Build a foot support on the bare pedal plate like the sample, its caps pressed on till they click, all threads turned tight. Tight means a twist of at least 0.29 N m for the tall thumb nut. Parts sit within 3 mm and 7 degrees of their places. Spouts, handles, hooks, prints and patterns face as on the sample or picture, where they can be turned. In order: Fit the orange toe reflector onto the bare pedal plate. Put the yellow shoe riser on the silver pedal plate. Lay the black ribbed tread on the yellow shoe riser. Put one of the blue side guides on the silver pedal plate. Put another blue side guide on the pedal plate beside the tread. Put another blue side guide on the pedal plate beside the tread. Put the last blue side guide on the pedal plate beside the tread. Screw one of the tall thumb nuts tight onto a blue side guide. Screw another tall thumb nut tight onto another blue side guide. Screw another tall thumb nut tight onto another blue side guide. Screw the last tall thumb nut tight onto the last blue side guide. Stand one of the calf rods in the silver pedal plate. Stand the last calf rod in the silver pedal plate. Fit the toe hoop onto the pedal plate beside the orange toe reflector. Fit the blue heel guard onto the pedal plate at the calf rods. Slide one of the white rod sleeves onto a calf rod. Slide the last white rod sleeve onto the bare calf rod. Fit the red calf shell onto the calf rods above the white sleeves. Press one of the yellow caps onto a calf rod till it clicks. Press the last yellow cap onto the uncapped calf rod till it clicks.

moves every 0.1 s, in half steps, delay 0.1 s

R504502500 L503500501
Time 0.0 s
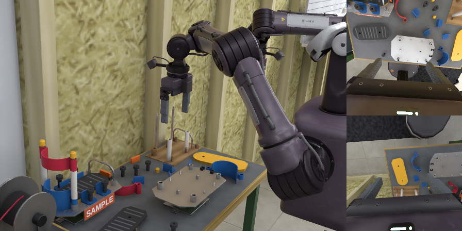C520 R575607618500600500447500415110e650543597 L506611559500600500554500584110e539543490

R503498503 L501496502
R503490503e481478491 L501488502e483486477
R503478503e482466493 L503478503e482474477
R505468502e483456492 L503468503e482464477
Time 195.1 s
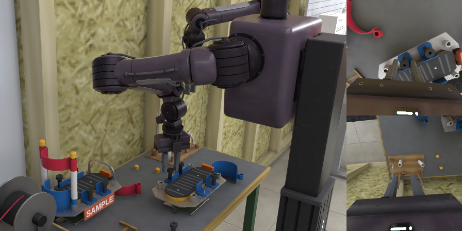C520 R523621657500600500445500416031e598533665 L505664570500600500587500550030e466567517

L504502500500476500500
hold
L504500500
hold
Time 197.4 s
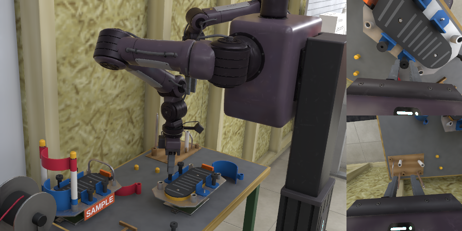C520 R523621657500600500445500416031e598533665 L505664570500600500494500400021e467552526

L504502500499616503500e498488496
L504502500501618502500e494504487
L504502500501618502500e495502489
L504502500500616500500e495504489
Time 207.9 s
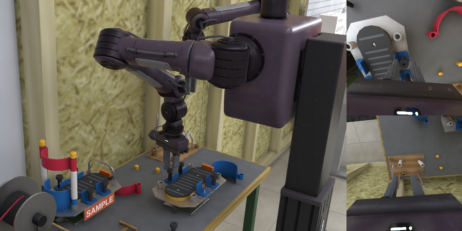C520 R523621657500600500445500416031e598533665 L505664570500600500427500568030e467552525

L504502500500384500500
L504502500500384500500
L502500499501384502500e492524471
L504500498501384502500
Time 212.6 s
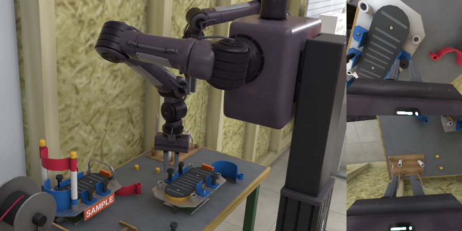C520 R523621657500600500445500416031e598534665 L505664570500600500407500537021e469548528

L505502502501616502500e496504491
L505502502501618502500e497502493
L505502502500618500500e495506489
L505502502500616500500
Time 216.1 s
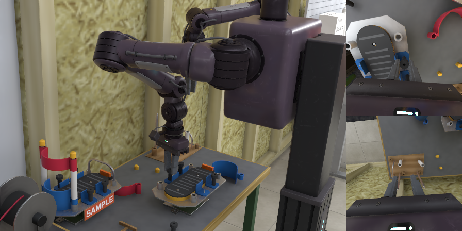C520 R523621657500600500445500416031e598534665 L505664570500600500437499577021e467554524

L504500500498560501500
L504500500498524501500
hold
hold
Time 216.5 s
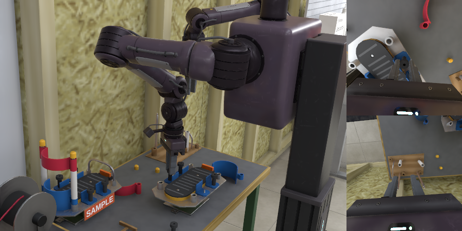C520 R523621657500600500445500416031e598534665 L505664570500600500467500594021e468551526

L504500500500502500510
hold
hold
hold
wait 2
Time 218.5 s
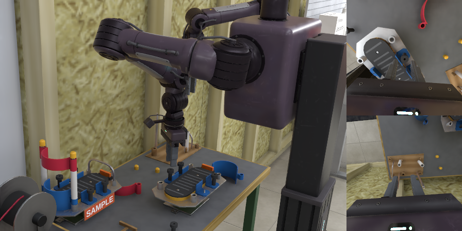C520 R522621656500600500446500416031e598534665 L505656569500600500466500594031e468546524

B458503551
B449501563
B447500566
B453501558
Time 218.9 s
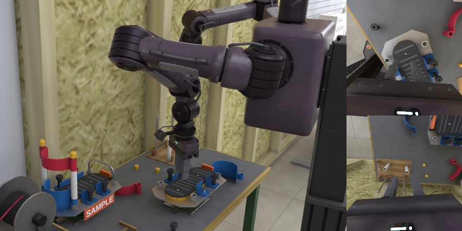C520 R519621633500600500460500408031e593534656 L516656545500600501453500588031e483546498

B465502544
B481503525
L490506513497500499500
hold
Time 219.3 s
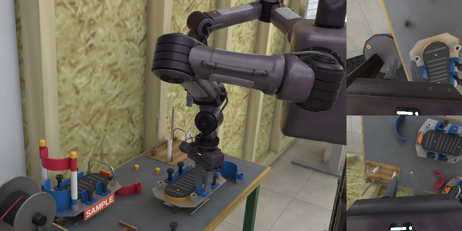C520 R521620617499600500471500404031e589534647 L528656529499600501442499582031e503546476

hold
hold
hold
hold
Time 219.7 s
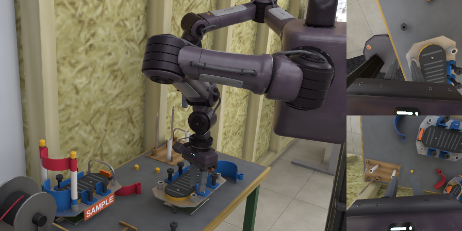C520 R518621619500600500470500405031e588534647 L525656530500600500443500582031e502546477

hold
hold
hold
hold
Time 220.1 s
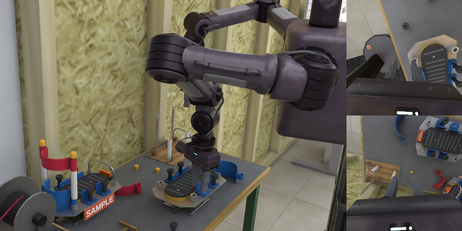C520 R519621618500600500470500405031e589534647 L526656530499600500443500582031e502546477

R504502500 L502502499500490500500
L498504496500478500517
L491510493500460500500
L484514487500440500500
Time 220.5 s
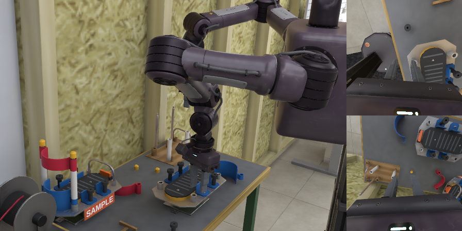C520 R519621618500600500470500405031e589534647 L525657529500600500433500575031e502547475

L478518483500424500500
L475520482500414500500
L477520482498412501500
L477520482498412501500
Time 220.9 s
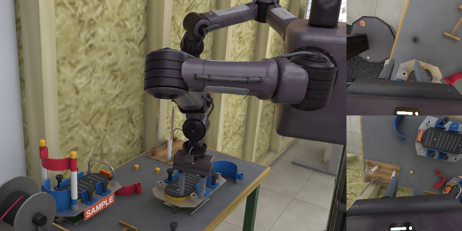C520 R519621618500600500470500405031e589534647 L519661525500600500403500525048e501552468

R506500504 L475520482500410500500
L474520481500410500500e505520450
L474520481501412502500
L476522484501414502500
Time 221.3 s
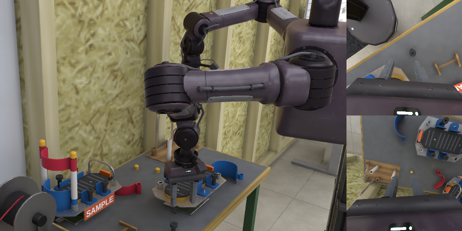C520 R519621618500600500470500405031e589534647 L513665521500600500409500458048e502558461

L480530485500424500500
L484536487500438500500
L491536493500462500500
L497530499498482501500
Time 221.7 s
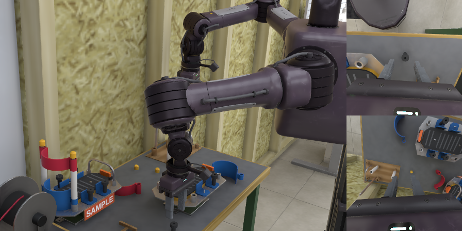C520 R519621618500600500470500405031e589534647 L508671517500600500443500418048e504564456

L503516501
hold
hold
hold
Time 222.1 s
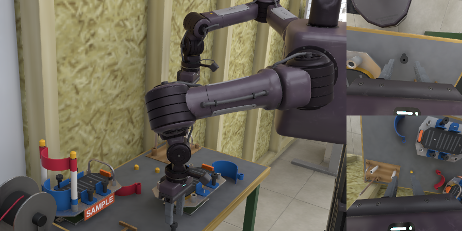C520 R519621618500600500470500405031e589534647 L508674517500600500447500415048e504566456

L503514503
L503528503502500499500
R503502503 L504532500
L504526500
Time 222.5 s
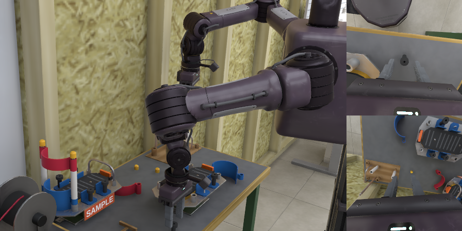C520 R519621618500600500470500405031e589534647 L508678517500600501447501415048e504568456

L503514501
L503506501
hold
L505500502498500501460
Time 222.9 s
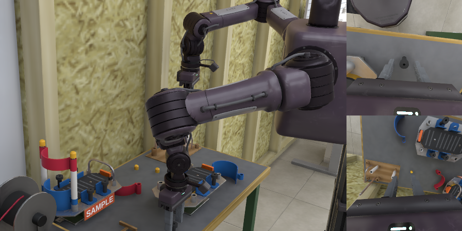C520 R519621618500600500470500405031e589534647 L508681517500600501446501416048e504570457

L503500503498500501460
L503500503500500500460
L503500501
L503500501500500500460
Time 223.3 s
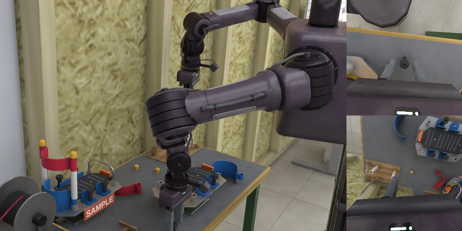C520 R519621618500600500470500405031e589534647 L508681517500600500446500416036e504570457

L503500501500500500472
hold
hold
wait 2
L503488501
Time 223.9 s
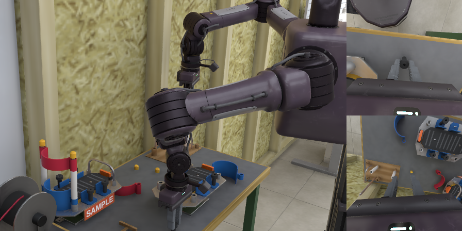C520 R519621618500600500470500405031e589534647 L508681517500600500446500416022e504570457

L503470501
L503440503500498500500e498466479
L504416505500494500500e497452477
L508410509498482501500
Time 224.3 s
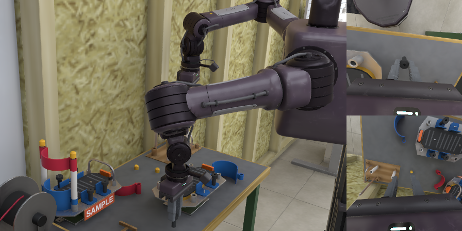C520 R519621618500600500470500405031e589534647 L508671517500600501447501415022e504566455

L515420515497466499500
L522444525499442498500
L528470534500424500500
L530486539500414500500e497498528
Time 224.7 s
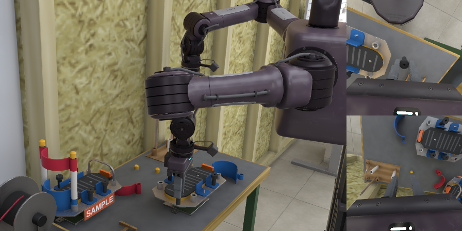C520 R519621618500600500470500405031e589534647 L511656521500600501479501402022e503559455

L531494541500410500500e496494532
L531496541500410500500e497492534
L532498539499410498500e498494531
L530498539499408498500e499490533
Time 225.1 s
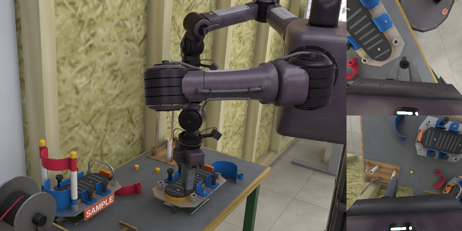C520 R519621618500600500470500405031e589534647 L517654530500600500544501410022e502558465

L529496542500408500500e500494530
L531496541500408500500e501496528
L532496539500408500500e503500527
L532498539500410500500e504494529
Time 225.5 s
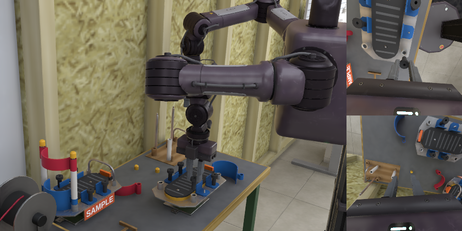C520 R519621618500600500470500405031e589534647 L523653538500600500592500460022e502557476

L530498539500410500500e503500523
L530498539500410500500e504492524
L529502538500412500500e505500522
L526512535500422500500e505518517
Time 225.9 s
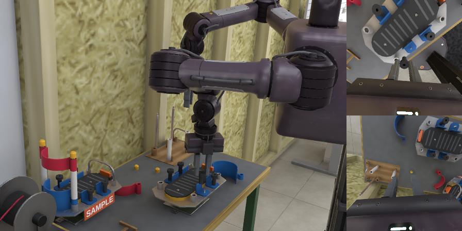C520 R519621618500600500470500405031e589534647 L529653547500600500596500527022e503555486

L523524527500436500500
L513528516500460500500
L506526508502484499500
L505518502500496500500
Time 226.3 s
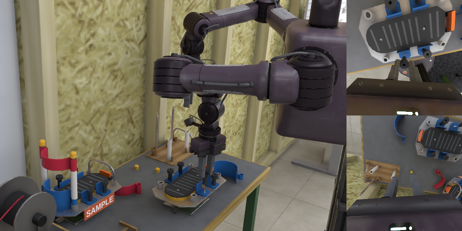C520 R519621618500600500470500405031e589534647 L532657552500600500578500562022e505560493

L503506501
L503502503500500500500
hold
L503502501
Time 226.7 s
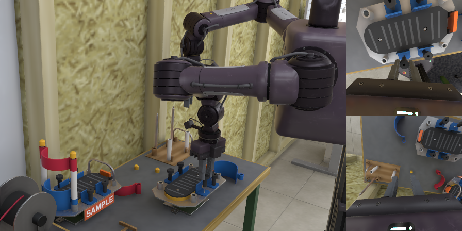C520 R519621618500600500470500405031e589534647 L533659552500600500578500563022e505562493

L503508501
L503516503
L503518503
L503514501
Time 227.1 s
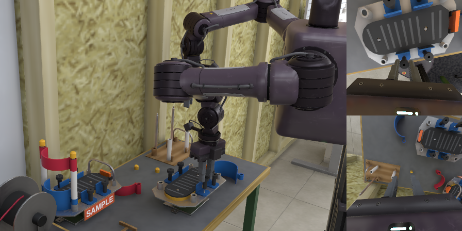C520 R519621618500600500470500405031e589534647 L533661552500600500578500563022e506563493

L503512501
L503512501
hold
L503504503
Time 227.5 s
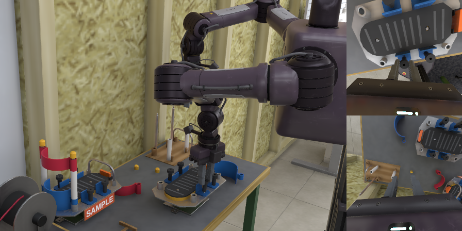C520 R519621618500600500470500405031e589534647 L533663552500600500578500563022e506565493

hold
hold
L503504503
L503506503
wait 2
L503506501500546500500e493480488
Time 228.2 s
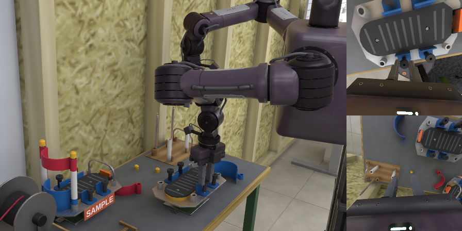C520 R519621618500600500470500405031e589534647 L533663552500600500578500563022e506565494

L503504503500594500500
L503504503500612500500
L503504503500614500500e498462501
L503504503500614500500
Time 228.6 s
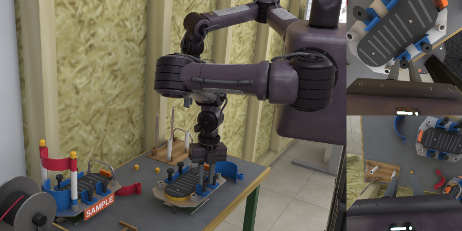C520 R519621618500600500470500405031e589534647 L533663552500600500599500512022e506560496

L503504503500614500500
L503504503500614500500e501462502
L503504503500614500500
L503504503500614500500
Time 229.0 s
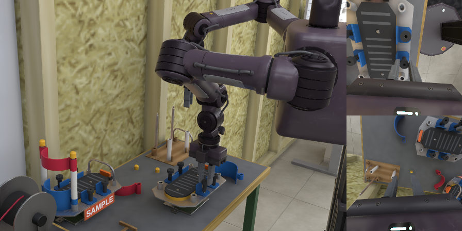C520 R519621618500600500470500405031e589534647 L533663552500600500574500433022e508551500

L503504503500614500500e508460508
L503504503502612499500
L503504503502612499500e504476500
L503504503500614500500e496494491
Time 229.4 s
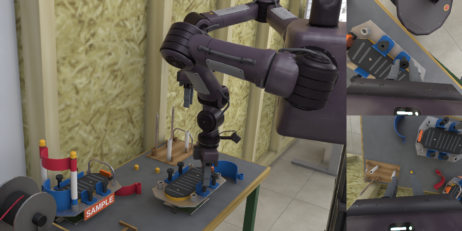C520 R519621618500600500470500405031e589534647 L533663552500600500497500400022e511543505

L503504503502614499500e491502484
L503504503502614499500e491502484
L504504505502614499500e491502484
L504504505502612499500e491502484
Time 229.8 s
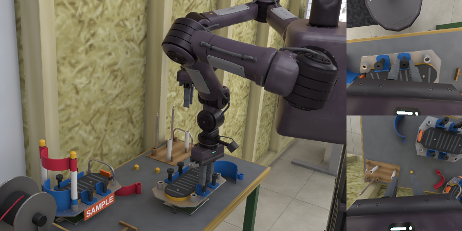C520 R519621618500600500470500405031e589534647 L533663552500600500422500437022e512542506

L504504505502612499500e491502484
L504504505502614499500e491504484
L504504505502614499500e486508478
L504504505502612499500e491502484
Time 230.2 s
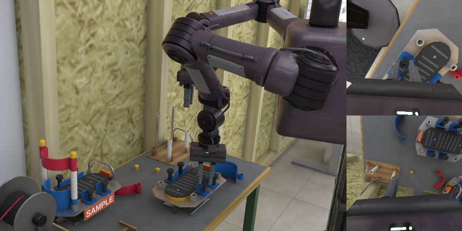C520 R519621618500600500470500405031e589534647 L533663552500600500402500517022e512541506

L503504503500612500500e491502484
L503504503500614500500e487508480
L503504503499614498500
L503504503500612500500e496494491
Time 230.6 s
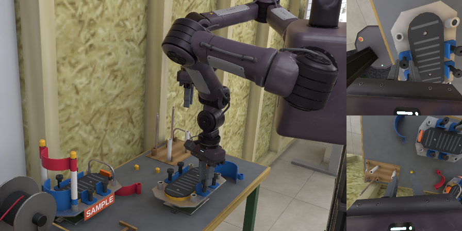C520 R519621618500600500470500405031e589534647 L533663552500600500458500591022e512541507

L503504503500604500500
L503504503499566498500
L503504503500524500500
hold
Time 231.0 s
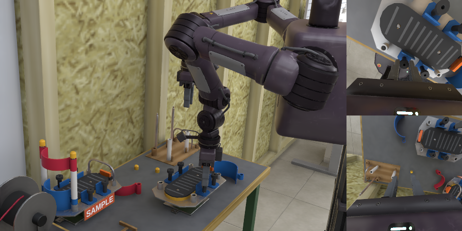C520 R519621618500600500470500405031e589534647 L533663552500600500516500599022e513539508

hold
L503504503500498500510
L503504503500498500509
hold
hold
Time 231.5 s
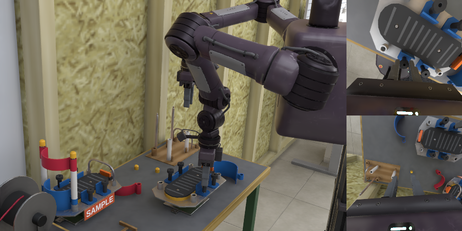C520 R519621618500600500470500405031e589534647 L533663552500600500518500598022e513539508

hold
hold
L503500501500474500500
L503498501500426500500
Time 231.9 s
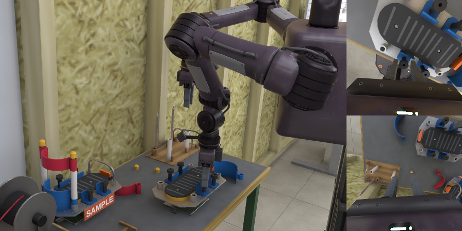C520 R519621618500600500470500405031e589534647 L533664552500600500515500599031e513539508

L503498501500394500500
L503500501500386500500
L503502501500384500500
L503502501498382501500
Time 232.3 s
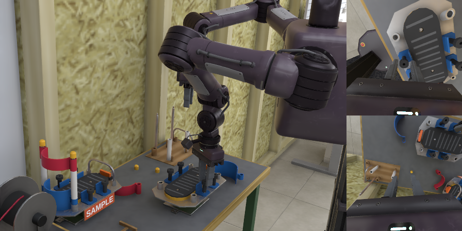C520 R519621618500600500470500405031e589534647 L533663552500600501442500581031e510546503

L503502501497384499500
L503502503500384500500
L501502502501384502500
L503502501500384500500
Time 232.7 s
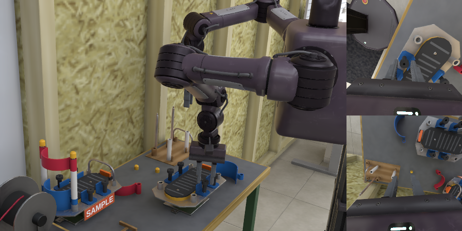C520 R519621618500600500470500405031e589534647 L533663552500600500400500506031e507555498

L503502501500384500500
L503502501498384501500
L503502501498384501500
L503502501500382500500e494520472
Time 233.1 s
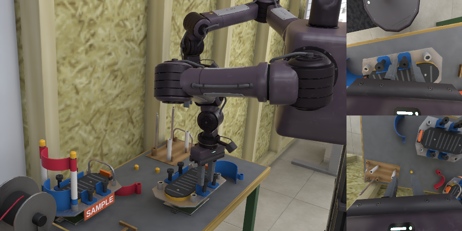C520 R519621618500600500470500405031e589534647 L533663552500600500441500420031e506566493

L503502501500382500500e493502479
L503502501500384500500e494500481
L503502503500384500500e494500481
L503500503498384501500e493494483
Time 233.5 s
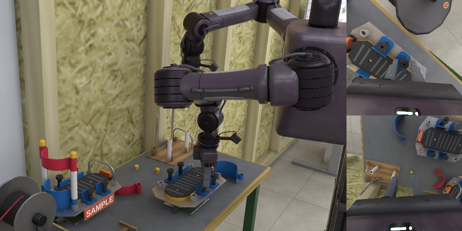C520 R519621618500600500470500405031e589534647 L533663552500600501514501401031e506567493

L503502501498384501500e495502483
L503502501500384500500e494498481
L503502501500384500500e493500479
L504500500500382500500e494500481
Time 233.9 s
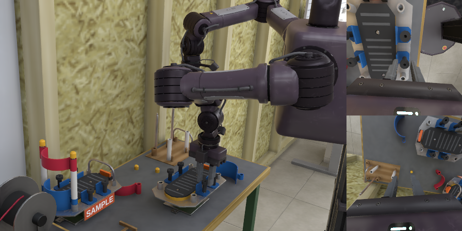C520 R519621618500600500470500405031e589534647 L533663552500600501585501448031e506566493

L503500501500382500500e494500481
L503502501499384498500e495500483
L503502501499384498500e495510478
L503502501500384500500
